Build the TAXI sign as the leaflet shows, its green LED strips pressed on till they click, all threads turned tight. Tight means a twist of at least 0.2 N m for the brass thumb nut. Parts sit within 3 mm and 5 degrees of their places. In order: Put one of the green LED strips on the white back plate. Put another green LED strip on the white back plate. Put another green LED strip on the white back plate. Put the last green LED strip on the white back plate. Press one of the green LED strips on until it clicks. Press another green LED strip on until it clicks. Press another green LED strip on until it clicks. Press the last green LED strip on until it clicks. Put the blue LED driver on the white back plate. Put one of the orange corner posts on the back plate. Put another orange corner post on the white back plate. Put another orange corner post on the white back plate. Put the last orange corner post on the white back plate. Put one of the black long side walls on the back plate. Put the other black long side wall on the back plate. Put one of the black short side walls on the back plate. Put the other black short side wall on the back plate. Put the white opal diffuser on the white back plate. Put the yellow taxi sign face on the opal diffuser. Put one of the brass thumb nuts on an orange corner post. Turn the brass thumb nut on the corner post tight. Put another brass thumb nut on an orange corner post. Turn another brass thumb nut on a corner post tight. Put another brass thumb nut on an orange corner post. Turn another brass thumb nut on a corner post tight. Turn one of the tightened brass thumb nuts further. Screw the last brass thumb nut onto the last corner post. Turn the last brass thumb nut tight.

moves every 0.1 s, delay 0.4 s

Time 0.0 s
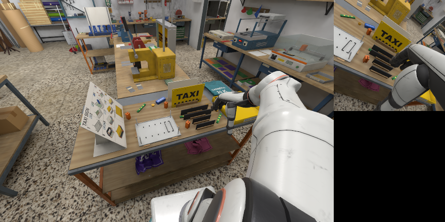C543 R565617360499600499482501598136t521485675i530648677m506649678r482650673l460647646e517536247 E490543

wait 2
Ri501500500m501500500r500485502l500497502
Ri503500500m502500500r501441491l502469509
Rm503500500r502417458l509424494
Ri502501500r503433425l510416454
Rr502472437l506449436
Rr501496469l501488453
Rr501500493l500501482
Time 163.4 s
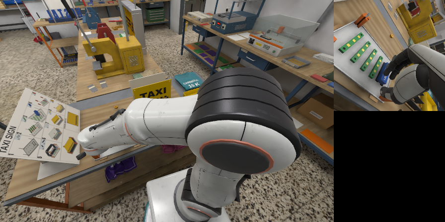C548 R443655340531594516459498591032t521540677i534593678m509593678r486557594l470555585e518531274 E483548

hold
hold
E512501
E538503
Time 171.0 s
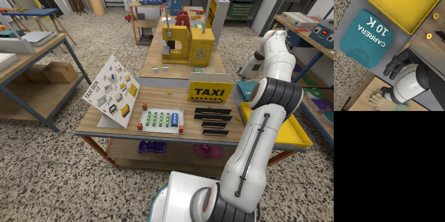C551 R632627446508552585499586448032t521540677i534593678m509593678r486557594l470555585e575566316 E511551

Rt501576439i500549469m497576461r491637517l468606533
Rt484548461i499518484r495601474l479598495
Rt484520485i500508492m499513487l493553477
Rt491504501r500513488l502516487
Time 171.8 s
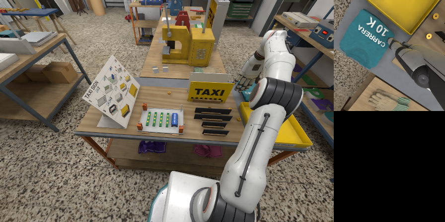C551 R632627446508552585499585448042t582646605i537702640m506717645r475703642l442668627e575566316 E511551

R469499501
R468499501
R466498501
R466499501
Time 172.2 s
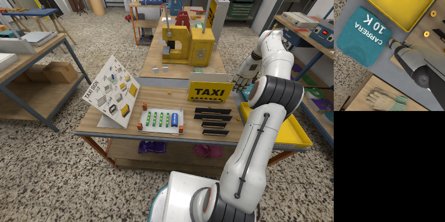C551 R626627446508551585499586448042t579647605i538703638m506718645r475706639l444674621e573564315 E511551

R467499501
R467499502
R466498502
R466499501
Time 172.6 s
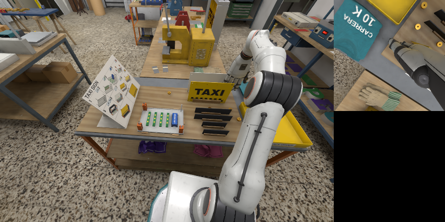C551 R612627447508552585499586448042t579647605i538703638m506718645r475706639l443675621e566558313 E511551

R466499501
R467499501
R467500502
R467499502
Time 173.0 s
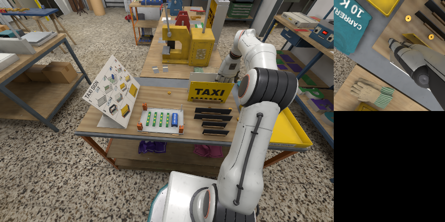C551 R597627448508552585499586448042t579647605i538703638m506718645r475706639l443675621e560555312 E511551

R469499501
R474503500
R480510500
R489516500
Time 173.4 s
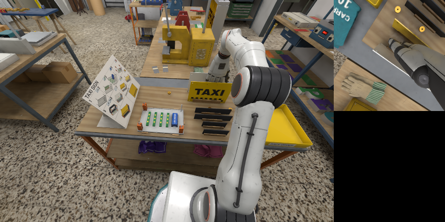C551 R582627449509552585499585448042t579647605i538703638m506718645r475706639l443675621e554553311 E511551

R498518499
R502519498
R502518498
R502518498
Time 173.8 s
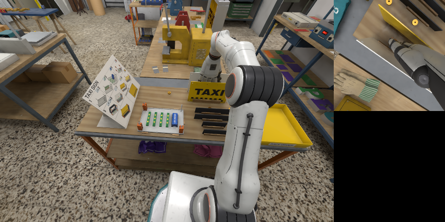C551 R572630450509552585499585448042t579647605i538703638m506718645r475706639l443675621e550552311 E511551

R502516499
R501509499
hold
hold
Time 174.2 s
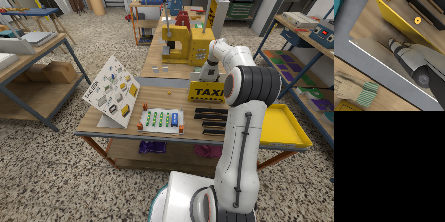C551 R572639450508552585499586448042t579647605i538703638m506718645r475706639l443675621e550553312 E511551

hold
hold
R503502499
R507503498
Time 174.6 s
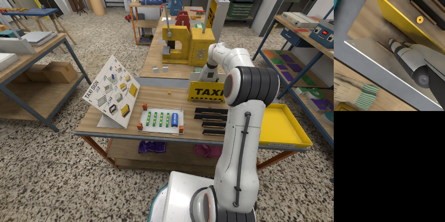C551 R572643450508552585499586448042t579647605i538703638m506718645r475706639l443675621e550554313 E511551

R509502498
R509499498
R510499498
R510499498
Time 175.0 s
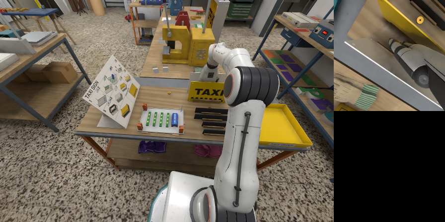C551 R573643450508552585499585448042t579647605i538703638m506718645r475706639l443675621e550555313 E511551

R510499499
R510500499
R510500498i502501499
R508499498
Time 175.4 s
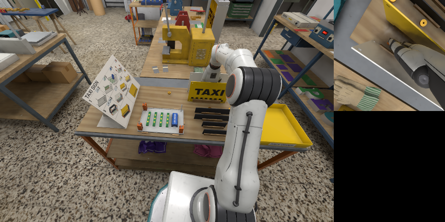C551 R577644449508552585499585448042t579647605i537703638m506718645r475706639l443675621e552555313 E511551

R497498499
R485497501
R480496501500500500500
R482496500i499499500
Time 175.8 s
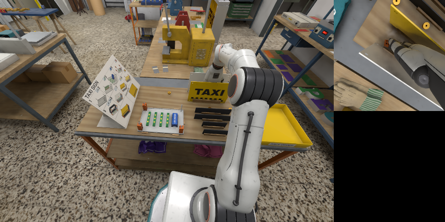C551 R581644449508552585499585448042t579647605i537704637m506718645r475706639l443675621e553555314 E511551

R490497500
hold
R500499499
hold
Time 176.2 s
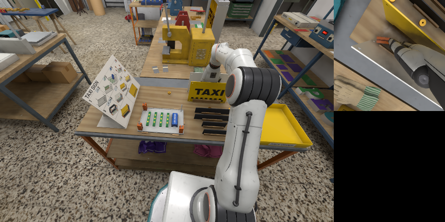C551 R575643449508552585499585448043t579647605i539704637m506718645r475706639l443675621e552555314 E511551

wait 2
R510500499502500505500
R519500498504500510500
R524500498506500513500
R523499498506500512500
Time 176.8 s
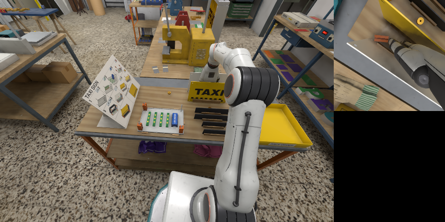C551 R573643450508552585499585448042t579647605i538703637m506718645r475706639l443675621e551555313 E511551

R520499499504499508500
R516499499502499504500
R514499499502500501500
R513498500502501500500
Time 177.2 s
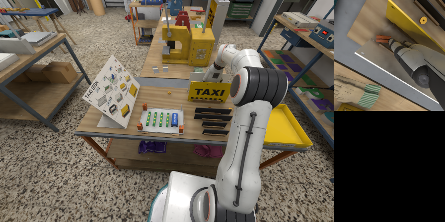C551 R579643450503549587488587452042t579647605i538703637m506718645r475706639l443675621e556554312 E511551

R512497500503500500500
R513496500504500500500
R514497499504501499500
R515497498
